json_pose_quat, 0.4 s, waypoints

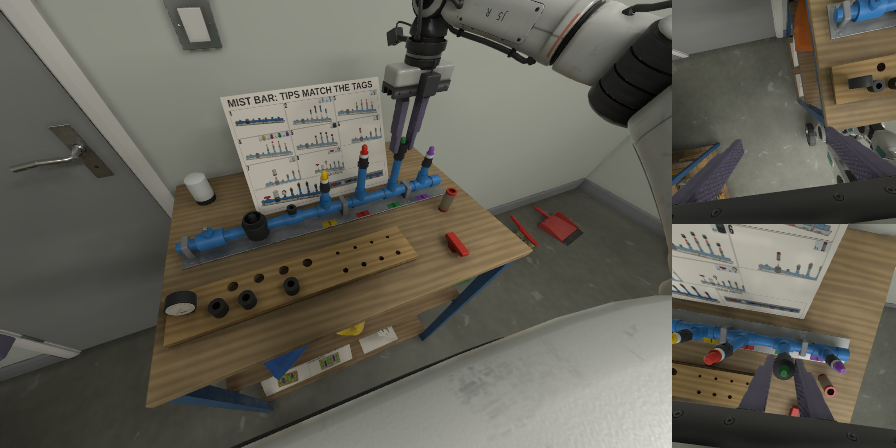R 572 -333 182, 0 0 -100, 7 -100 0, 31. L 320 385 189, 0 0 -100, 0 -100 0, 128. Base. Head -18 49. Camera 144 -24 465, 63 -21 -75, -31 -95 0
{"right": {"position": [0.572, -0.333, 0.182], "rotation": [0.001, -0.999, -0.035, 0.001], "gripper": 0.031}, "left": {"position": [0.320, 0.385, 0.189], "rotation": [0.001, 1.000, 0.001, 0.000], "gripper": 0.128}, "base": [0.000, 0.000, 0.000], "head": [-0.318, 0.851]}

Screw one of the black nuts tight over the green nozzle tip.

{"right": {"position": [0.572, -0.334, 0.182], "rotation": [0.001, -0.957, 0.290, 0.000], "gripper": 0.001}}
